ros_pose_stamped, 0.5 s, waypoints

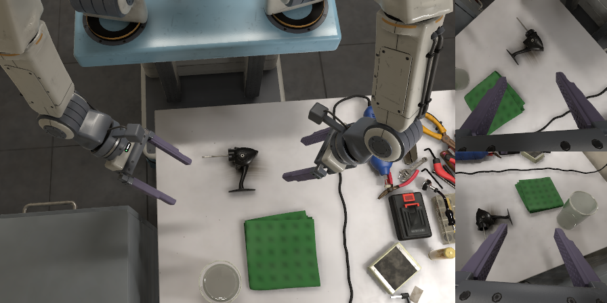R 614 -80 177, 34 67 -66, 92 -39 8, 75. L 587 163 170, -15 -42 -90, -84 54 -11, 78. Camera 818 4 980, -30 2 -95, 8 100 0
right_pose: {position: {x: 0.6137, y: -0.0800, z: 0.1769}, orientation: {x: -0.750, y: -0.516, z: -0.364, w: 0.198}}
right_gripper: {position: 0.0750}
left_pose: {position: {x: 0.5868, y: 0.1626, z: 0.1698}, orientation: {x: 0.456, y: -0.860, z: 0.154, w: 0.166}}
left_gripper: {position: 0.0782}

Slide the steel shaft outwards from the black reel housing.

right_pose: {position: {x: 0.5212, y: -0.0447, z: 0.0659}, orientation: {x: -0.672, y: -0.673, z: -0.220, w: 0.219}}
right_gripper: {position: 0.0560}
left_pose: {position: {x: 0.6098, y: 0.1110, z: 0.0623}, orientation: {x: 0.648, y: -0.691, z: 0.220, w: 0.231}}
left_gripper: {position: 0.0560}
